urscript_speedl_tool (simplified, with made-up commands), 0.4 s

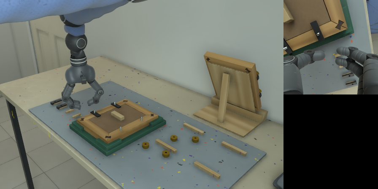R -238 542 1008, 0 100 2, -95 0 -30, 25, tips 0 -25 159, 15 23 161, -15 23 161. Base. Camera 614, -1 44 90, 100 1 0

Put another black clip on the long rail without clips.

speedl(in_tool([-0.148, 0.107, 0.003, 0.01, 0.01, 1.31]), a=5)
rq_move(213)
set_thumb([0.000, 0.000, 0.000])
set_index([0.000, 0.000, 0.000])
set_middle([0.000, 0.000, 0.000])
set_base([0.000, 0.000, 0.000])
